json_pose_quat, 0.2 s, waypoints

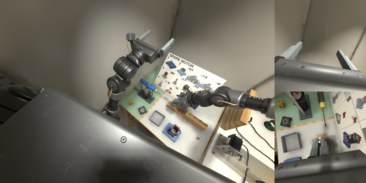R 539 -71 110, 14 52 -84, 96 -27 0, 6. L 545 138 521, 93 -30 20, -32 -95 7, 110. Base. Camera 113 30 770, 48 24 -85, 44 -90 0
{"right": {"position": [0.539, -0.071, 0.110], "rotation": [0.170, -0.765, -0.580, -0.222], "gripper": 0.006}, "left": {"position": [0.545, 0.138, 0.521], "rotation": [0.147, 0.627, -0.073, 0.762], "gripper": 0.110}, "base": [0.000, 0.000, 0.000]}

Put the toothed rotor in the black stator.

{"right": {"position": [0.539, -0.071, 0.141], "rotation": [0.171, -0.764, -0.580, -0.224], "gripper": 0.000}, "left": {"position": [0.544, 0.138, 0.522]}}
